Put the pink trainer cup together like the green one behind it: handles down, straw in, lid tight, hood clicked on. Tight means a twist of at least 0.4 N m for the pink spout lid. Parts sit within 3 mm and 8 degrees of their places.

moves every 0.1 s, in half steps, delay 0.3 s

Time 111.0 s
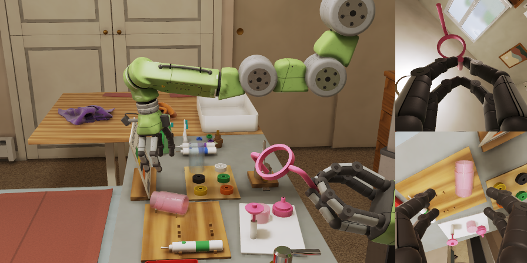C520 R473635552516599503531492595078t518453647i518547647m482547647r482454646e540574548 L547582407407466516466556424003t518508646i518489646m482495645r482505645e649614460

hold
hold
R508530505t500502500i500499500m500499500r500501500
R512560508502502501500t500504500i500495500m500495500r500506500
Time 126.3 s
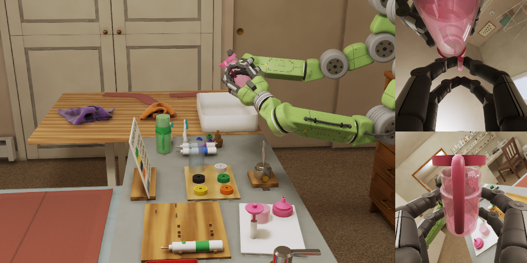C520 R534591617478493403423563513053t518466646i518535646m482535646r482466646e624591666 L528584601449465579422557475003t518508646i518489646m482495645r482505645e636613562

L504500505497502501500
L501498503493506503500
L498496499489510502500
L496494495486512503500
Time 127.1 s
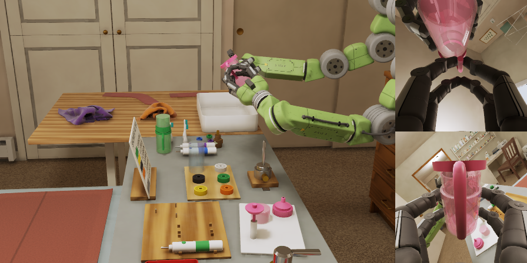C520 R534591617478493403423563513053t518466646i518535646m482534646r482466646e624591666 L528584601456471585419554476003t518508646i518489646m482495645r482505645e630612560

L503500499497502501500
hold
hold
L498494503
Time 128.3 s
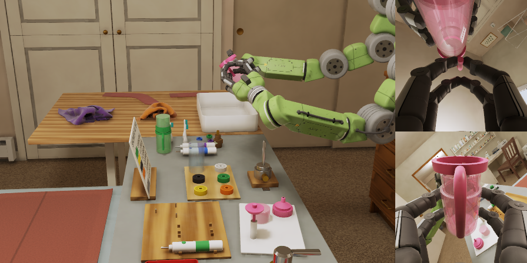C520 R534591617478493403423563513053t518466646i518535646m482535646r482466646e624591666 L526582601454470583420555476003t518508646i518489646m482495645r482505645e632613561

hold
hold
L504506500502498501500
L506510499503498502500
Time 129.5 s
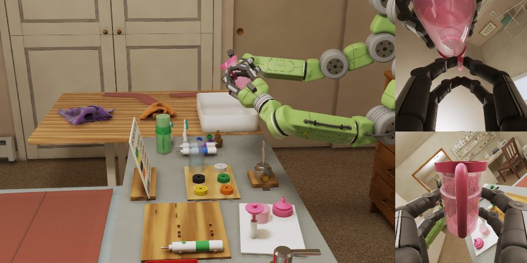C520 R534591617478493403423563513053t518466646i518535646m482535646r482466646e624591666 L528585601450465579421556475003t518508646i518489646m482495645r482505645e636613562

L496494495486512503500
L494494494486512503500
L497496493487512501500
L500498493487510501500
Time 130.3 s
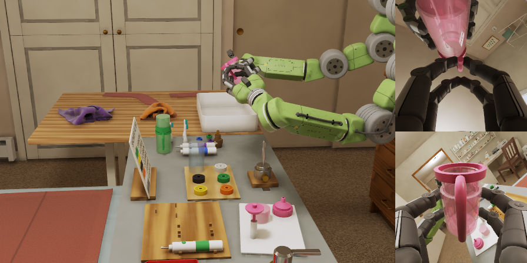C520 R534591617478493403423563513053t518466646i518535646m482535646r482466646e624591666 L527584600461477589417551477003t518508646i518489646m482495645r482505645e626611559

Rt500525493i500463487m500463486r500537487 L506506499t500483491i500527486m500522487r500478487
Rt500528491i500460485m500459484r500540484 L510512495t500475485i500537476m500533477r500467477
Ri500459484m500459483r500541484 L513514494499500497500t500473484i500539474m500535475r500465475
L513512494499498497500t500479489i500531482m500528483r500472483
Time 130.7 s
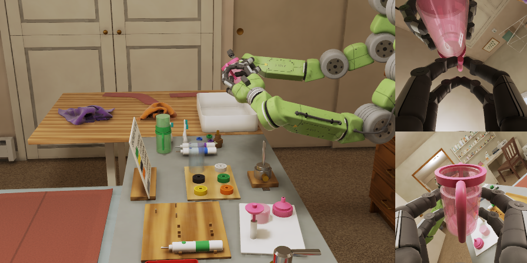C520 R534591617478493403423563513053t518466646i518535646m482534646r482466646e624591666 L527584600462477589417551478003t518508646i518489646m482495645r482505645e626611559

L509508497t500493497i500511496m500510496r500490496
Lt500501500i500499500m500499500r500501500
Lt500502500i500498500m500498500r500502500
Lt500502500i500498500
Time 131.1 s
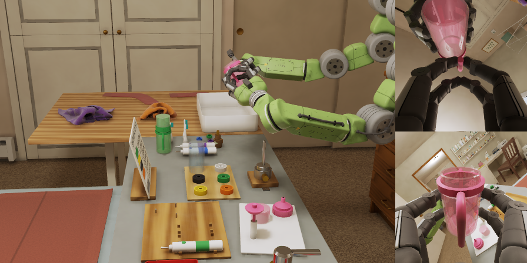C520 R534591617478493403423563513053t518466646i518534646m482534646r482466646e624591666 L529586599461478589418552477002t518508646i518490646m482495645r482505645e629612559

Lt500502500i500498500m500498500r500502500
Lt500505500i500495500m500494500r500506500
Li500496500m500493501r500507501
Li500498500
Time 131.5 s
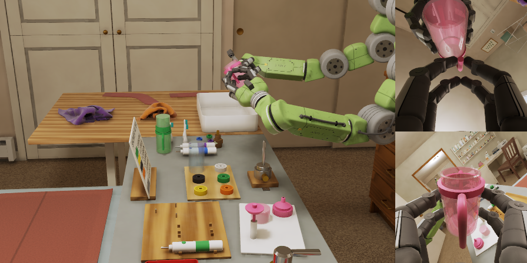C520 R534591617478493403423563513053t518466646i518534646m482534646r482466646e624591666 L529586599461478589418552477008t518511647i518487647m482492646r482508646e629612559

Li500501500
L505502496t500502500i500499500m500496500r500504500
L514508475t500508500i500493500m500491500r500509500
R505508503502502501500 L523518450498498499500t500513500i500487500m500486500r500514500
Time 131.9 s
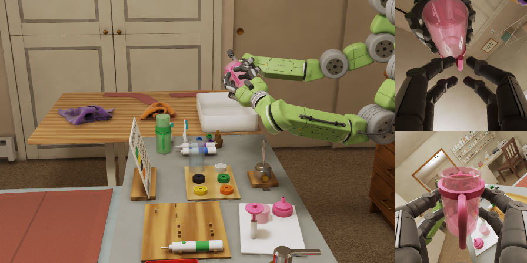C520 R534591617478493403423563513053t518466646i518534646m482534646r482466646e624591666 L529586599461478589418552477016t518515647i518484647m482486646r482514646e629612559

R520540517506512509500 L526532431486490496500t500517500i500483500m500482500r500518500
R535578530512524518500 L525546421475482491500t500516500i500483500m500483500r500517500
R544598538517530521500 L526556416469478489500
R545600541519530522500 L524560415464476489500
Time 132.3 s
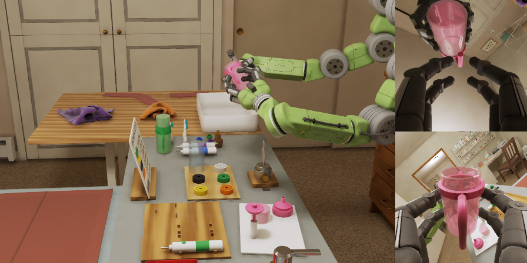C520 R534592617477494403423562514053t518466646i518534646m482534646r482466646e627593666 L532589592459479589419553475033t518525647i518476647m482477647r482523647e632612559

R542600542519530522500 L522562414463474488500
R540602541520530520500 L518562414462474485500i500499500
R539602539523530520500 L518564414462474485500
R540602538524528518500 L518564414461476487500
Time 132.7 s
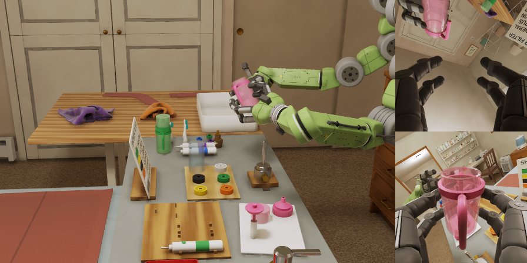C520 R542612626458501409420546538053t518466646i518534646m482534646r482466646e645601664 L536601574444503583429550450059t518538647i518462647m482463646r482537646e638613559

R542600539525528516500 L519562415461476487500
R542600539527528517500 L519562415462476485500
R542600539528528516500 L519562415460476484500
R540600538529526514500 L519564415459478483500
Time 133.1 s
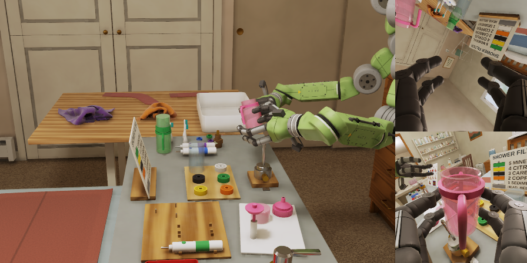C520 R550633634439507421425528560053t518466646i518534646m482534646r482466646e660606661 L540615555432529567444540427060t518538647i518462647m482462646r482538646e641613560

R534596532526522512500 L519564415459478483500
R527588525521518509500 L517564415460478484500
R515568514511512505500 L517564415461478482500
R506550506 L515560422463480483500
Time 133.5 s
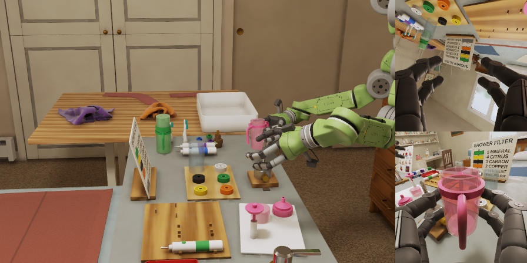C520 R558654643424514436437506577053t518466646i518534646m482534646r482466646e668609658 L544629537428553545461523411060t518538647i518462647m482462646r482538646e643613561

R502530501 L511538450474486488500
R502516501
L501502498
hold
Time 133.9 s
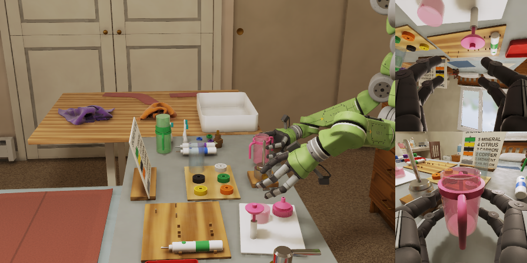C520 R560668645419515443442499581053t518466646i518534646m482534646r482466646e667611658 L547642519431570518476501403060t518538647i518462647m482462646r482538646e643614562

hold
hold
hold
hold
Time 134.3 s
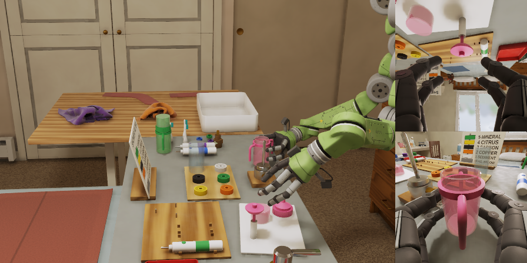C520 R560668645419515443442499581053t518466646i518534646m482534646r482466646e666612658 L547642519431571516477500403060t518538647i518462647m482462646r482538646e643614562

L498502499
L497502501
hold
L502502501
hold
L499504502
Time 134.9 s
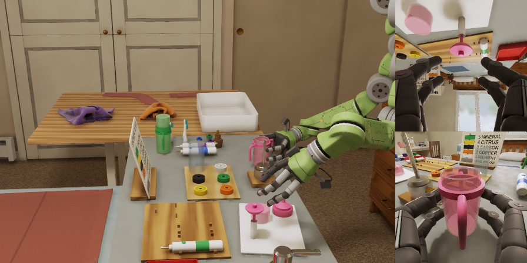C520 R560668645419515443442499581053t518466646i518534646m482534646r482466646e667611658 L546642519431571516477500403060t518538647i518462647m482462646r482538646e643614562

L484516506
L468530508
L462538511
L463538509
L471532508
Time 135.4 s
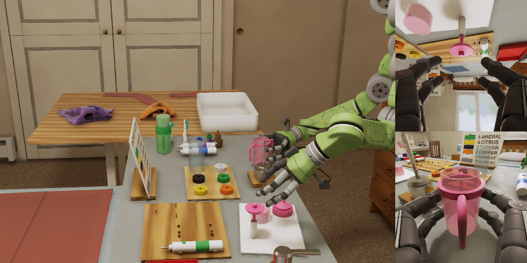C520 R560668645419515443442499581053t518466646i518534646m482534646r482466646e667612658 L543645520431571516477500403060t518538647i518462647m482462646r482538646e642614561

L480524506t500497500i500503500m500503500r500497500
L489512502t500491500i500509500m500508500r500492500
L498506503t500488500i500512500m500512500r500488500
Lt500498500i500502500m500502500r500498500
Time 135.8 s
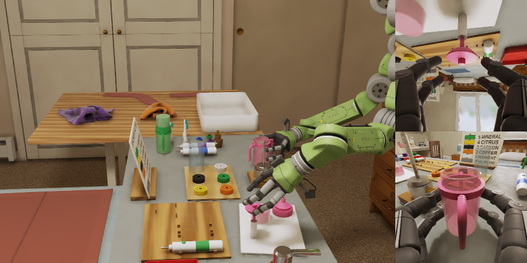C520 R560668645419516443442499581053t518466646i518534646m482534646r482466646e667611658 L537651521431571516477500403060t518538647i518462647m482462646r482538646e639614559

Lt500496499i500507499m500506499r500494499
Li500508498m500505499r500495499
Lt500493499i500510498m500508499r500492499
Lt500493498
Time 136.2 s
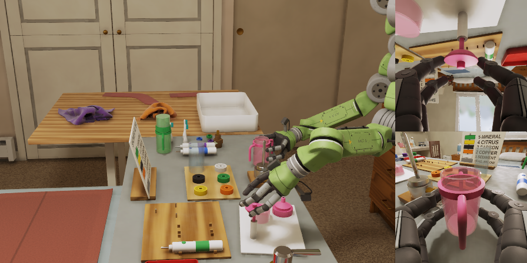C520 R560668645419515443442499581053t518466646i518534646m482534646r482466646e667611658 L536652521431571516477500403048t518532647i518468647m482470646r482530646e639614559

Lt500492498
hold
Lt500493499
L502494501
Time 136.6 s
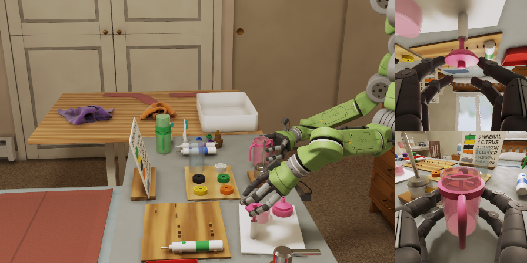C520 R560668645419515443442499581053t518466646i518534646m482534646r482466646e667611658 L536652521431571516477500403046t518531647i518469647m482477646r482523646e639614559

L502464501
L502430501
L502414504
L503410509
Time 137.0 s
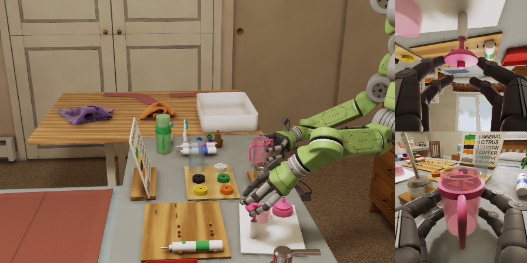C520 R560668645419515443442499581053t518466646i518534646m482534646r482466646e667611658 L536651521431571516477500403046t518530647i518469647m482478646r482522646e639614559

L506410535
L512408563
L514408578500498500500
L515410584
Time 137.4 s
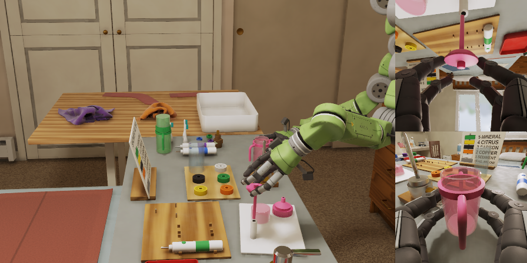C520 R560668645419515443442499581053t518466646i518534646m482534646r482466646e667611658 L536633523431571516478500403046t518530647i518469647m482478646r482522646e638612558

L514418588
L515430591503500499500
L516446596
L518462605
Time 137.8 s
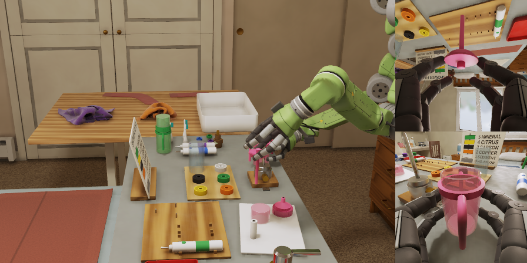C520 R560668645419515443442499581053t518466646i518534646m482534646r482466646e667612658 L539614539431571514479499402046t518530647i518469647m482478646r482522646e640610561

L520478613502500501500
L521490618502498501500
L522498621
L522502624e502502494
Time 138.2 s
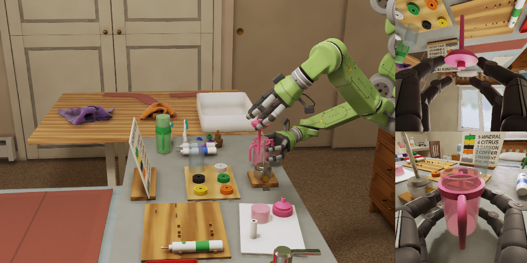C520 R560668645419515443442499581053t518466646i518534646m482534646r482466646e667611658 L542603563431571514480500402046t518530647i518469647m482478646r482522646e645608563

Re500496500 L521502623501500498500e487504499
L521504623e475502505
L522506621
L523512620502500501500
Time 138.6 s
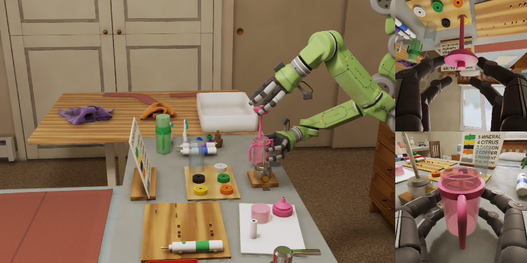C520 R560668646419515443442499581053t518466646i518534646m482534646r482466646e667612658 L546602585431571513481500402046t518530647i518469647m482478646r482522646e646608562

L522520617
L520532613503500499500
L519548607
L517560602501500498500
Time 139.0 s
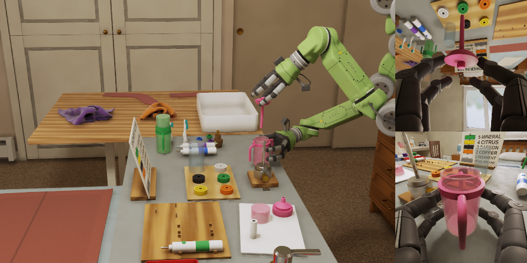C520 R560668646419516443442499581053t518466646i518534646m482534646r482466646e666611658 L550604610430571512483500402046t518530647i518469647m482478646r482522646e641608566

L518570597
L518576590502500501500
L513584565502500501500
L508590539
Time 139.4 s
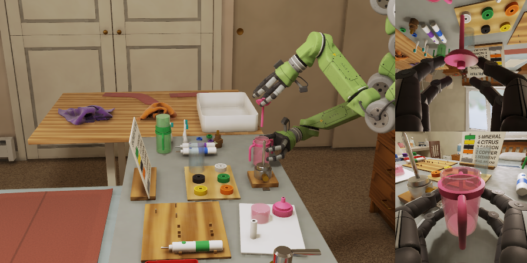C520 R560668646420515443442499581053t518466646i518534646m482534646r482466646e666611658 L554616635431571512484501401046t518530647i518469647m482478646r482522646e637609573

L503594514
L503594499
L502584497
L502566497
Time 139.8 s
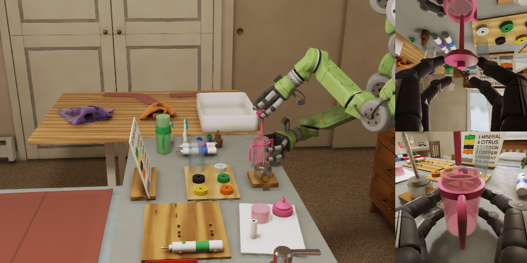C520 R560668646420515443442499581053t518466646i518534646m482534646r482466646e666611658 L556631645430571511484501401046t518530647i518469647m482478646r482522646e638611574

L501538498
hold
hold
hold
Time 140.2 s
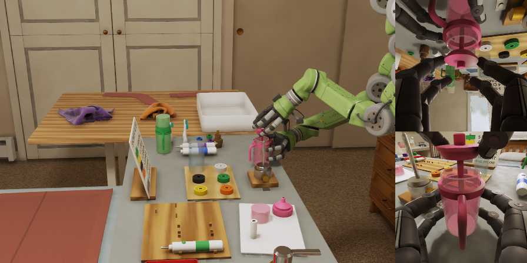C520 R560668646419515443442499581053t518466646i518534646m482534646r482466646e666611658 L556647645430571512484501401046t518530647i518469647m482478646r482522646e639612572

hold
hold
L502502497
hold
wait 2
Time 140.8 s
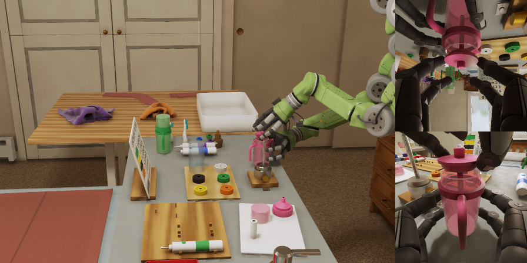C520 R560668646420515443442499581053t518466646i518534646m482534646r482466646e666611658 L556647645430571512484501401046t518530647i518469647m482478646r482522646e639612571

L500504500
L501510503
L501514503
L502514501t500495499i500507499
Lt500498500i500502500
Lt500501500i500499500m500499500r500501500
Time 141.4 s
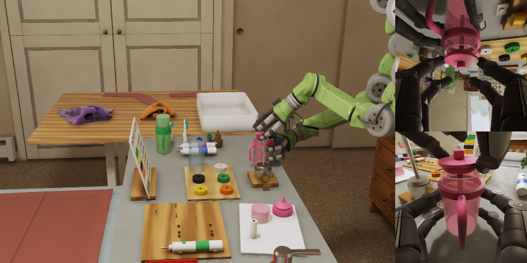C520 R560668646419515443442499581053t518466646i518534646m482534646r482466646e666611658 L556649645430571512484501401046t518530647i518469647m482478646r482522646e639613572

Lt500501500i500499500m500498500r500502500
Lt500502500i500498500m500497500r500503500
Lt500502500i500498500m500497500r500503500
Lt500506500i500495500m500492501r500508501
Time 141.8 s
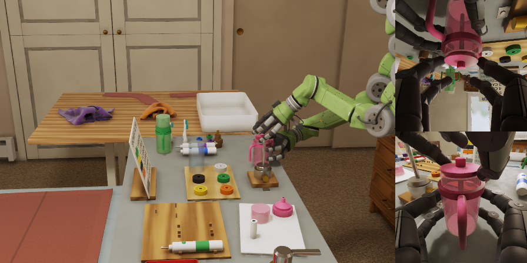C520 R560668646419515443442499581053t518466646i518534646m482534646r482466646e666611658 L556650645430571512484501401048t518532647i518467647m482477646r482523646e639613572

Lt500504500m500490501r500510501
Lt500502500i500498500m500491501r500509501
Lm500494500r500506500
L503496499t500501500i500499500m500495500r500505500
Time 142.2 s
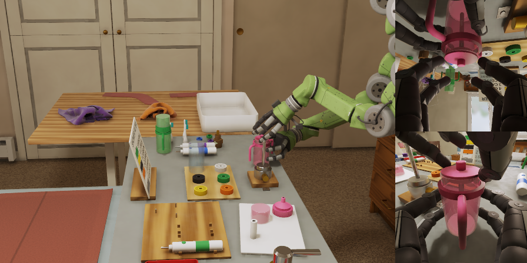C520 R560668646420515443442499581053t518466646i518534646m482534646r482466646e666611658 L556650645430571512484501401055t518536647i518464647m482472646r482528646e639613572

L510470495501498498500
L520442487505494496500
L519438460522474488500
L511448431540454478500
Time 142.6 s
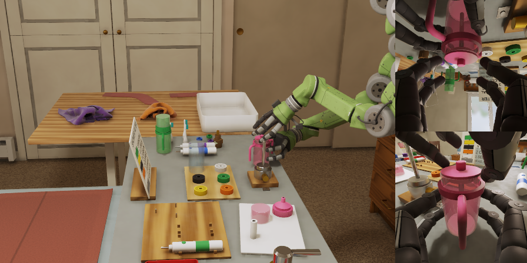C520 R560668646420515443442499581053t518466646i518534646m482534646r482466646e666611658 L556649645430571512484501401058t518537647i518463647m482464646r482536647e639612571

L504458412549438472500
L504466405551428469500e515494474
L505476401549424468500e514496478
L504486398548422469500
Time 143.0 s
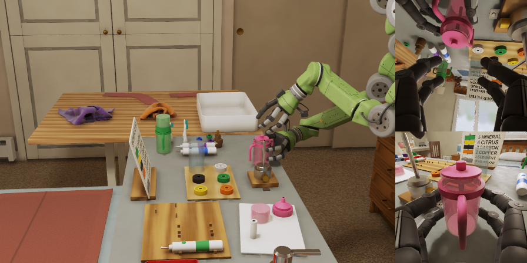C520 R560668646420515443442499581053t518466646i518534646m482534646r482466646e666611658 L560636635436576512507521403059t518537647i518462647m482463647r482537647e642611566

L502494397545420472500
L504500395541418469500
L504500395538418470500
L504502395533416471500
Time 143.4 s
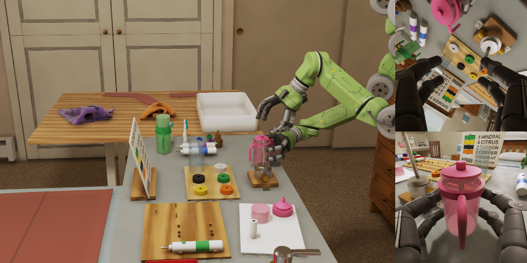C520 R560668646420515443442499581053t518466646i518534646m482534646r482466646e666611658 L561632615448585510561544434059t518537647i518462647m482463647r482537647e646609561

L504504398529414474500
L504510402524412475500
L502520408521412475500
L503532414520410477500
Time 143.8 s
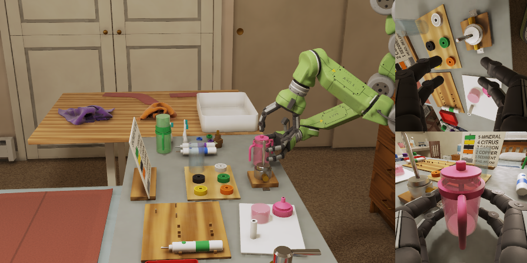C520 R560668646419515443442499581053t518466646i518534646m482534646r482466646e666611658 L562632593463592507592538494059t518537647i518462647m482463647r482537647e650606561

L503546418517410478500e486492507
L503558426515410476500e480500506
L503570433512410477500
L502578437510410478500
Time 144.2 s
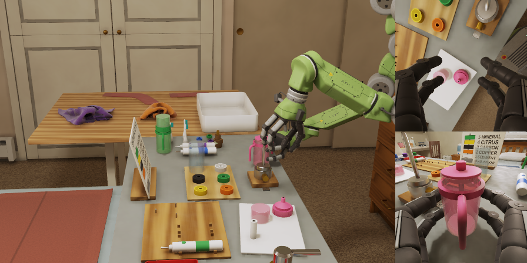C520 R560668646419515443442499581053t518466646i518534646m482534646r482466646e666611658 L563638572479598503576515564059t518537647i518462647m482463647r482537647e648603562

L503584440504408479500
L501578446499414480500
L501550465498446489500
L500520486498480496500
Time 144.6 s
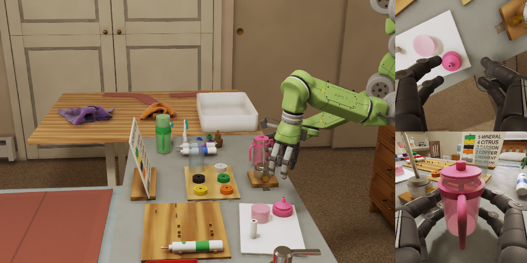C520 R560668646419516443442499581053t518466646i518534646m482534646r482466646e666611658 L564654558495600502522499598059t518537647i518462647m482463647r482537647e643603563

L503504499
L502500501499500502500
L502500501
hold
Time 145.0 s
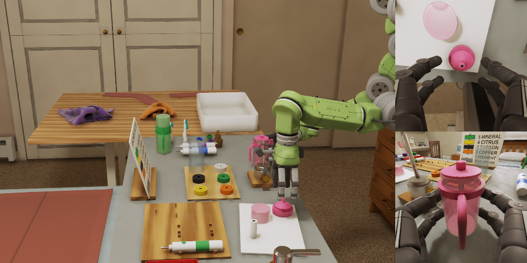C520 R560668646419516443442499581053t518466646i518534646m482534646r482466646e666611658 L564660553501600500497500600059t518537647i518462647m482463647r482537647e640603562

hold
hold
L502502501
L501502503
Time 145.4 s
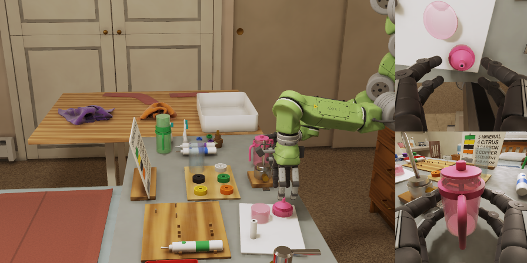C520 R560668646419515443442499581053t518466646i518534646m482534646r482466646e666611658 L564660554500600500497500600059t518537647i518462647m482463647r482537647e640604562

hold
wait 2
L503526499
L503550499
L502560501
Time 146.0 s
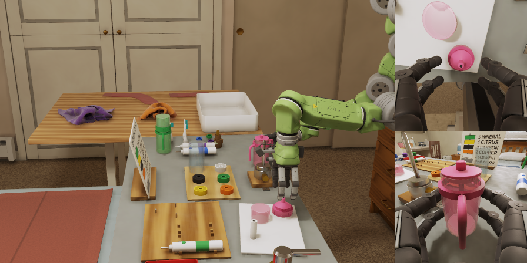C520 R560668646419515443442499581053t518466646i518534646m482534646r482466646e666611658 L564660554500600500497500600059t518537647i518462647m482463647r482537647e640604562

L500554500
L501546498
L501534498t500497500i500503500m500503500r500497500
L502520501t500491500i500509500m500508500r500492500
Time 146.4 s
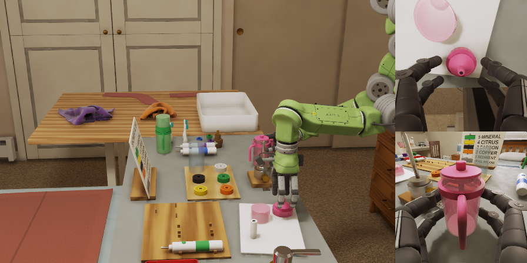C520 R560668646419515443442499581053t518466646i518534646m482534646r482466646e666611658 L564670554500600500497500600059t518537647i518462647m482463647r482537647e640606562

Lt500498500i500502500m500502500r500498500
L502502501t500490498i500515497m500515498r500485498
Lt500497500i500503500m500502500r500498500
Lt500495500i500501500m500501500r500500501
